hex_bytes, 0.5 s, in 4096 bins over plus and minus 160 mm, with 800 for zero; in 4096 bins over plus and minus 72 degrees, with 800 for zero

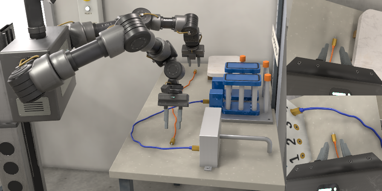R 67 711 1350, -10 89 -45, -98 0 22, 36. L 227 710 2032, 11 89 44, 97 0 -24, 36. Base. Camera 771, -2 40 92, 100 6 0

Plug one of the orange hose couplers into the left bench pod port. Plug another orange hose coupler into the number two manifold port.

7FB802A08800800800ACA803802A0A8077FF7F4ACA800800800
